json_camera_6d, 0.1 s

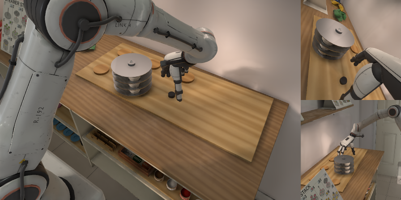R 93 -67 892, 0 71 70, -29 -67 68, 136, tips 22 -16 175, 33 148 177, 9 142 178, -14 57 93, -30 55 84. Base. Camera 1514, 1 -71 -70
{"arm": {"position": [0.093, -0.067, 0.892], "rotation": [-0.957, 0.204, -0.205, -0.289, -0.674, 0.680], "gripper": 0.136, "thumb": [0.022, -0.016, 0.175], "index": [0.033, 0.148, 0.177], "middle": [0.009, 0.142, 0.178], "ring": [-0.014, 0.057, 0.093], "little": [-0.030, 0.055, 0.084]}, "base": [0.000, 0.000, 0.000]}

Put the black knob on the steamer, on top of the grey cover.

{"arm": {"position": [0.093, -0.067, 0.892], "rotation": [-0.957, 0.204, -0.205, -0.289, -0.674, 0.680], "gripper": 0.136, "thumb": [0.021, -0.015, 0.175], "index": [0.034, 0.149, 0.177], "middle": [0.009, 0.149, 0.178], "ring": [-0.014, 0.057, 0.093], "little": [-0.030, 0.055, 0.084]}, "base": [0.000, 0.000, 0.000]}
